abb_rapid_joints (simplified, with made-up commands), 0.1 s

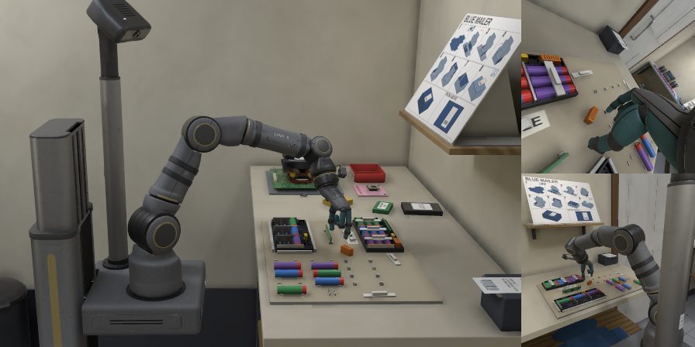R joints -37 24 -23 86 -29 70 91, 525 48 66, -1 0 -100, 40 -92 -1, 35, tips 12 6 104, 13 72 105, 5 36 62. Torso joints 386. Base. Camera 264 -1561 668, 3 96 -27, 100 -3 1
MoveAbsJ [-36.8,23.7,-23.5,85.5,-29.0,69.9,91.0], v10, fine, tool0;
g_MoveTo 35.1;
Set_thumb [12.4,6.5,104.3];
Set_index [12.7,71.8,105.3];
Set_middle [5.4,36.5,62.2];
Set_torso [386.1];
Set_base [0.0,0.0,0.0];

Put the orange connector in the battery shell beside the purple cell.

MoveAbsJ [-33.7,24.0,-23.2,88.1,-30.0,61.0,84.7], v200, fine, tool0;
g_MoveTo 35.0;
Set_thumb [12.5,6.9,104.3];
Set_index [12.8,72.3,105.2];
Set_middle [5.4,36.5,62.3];
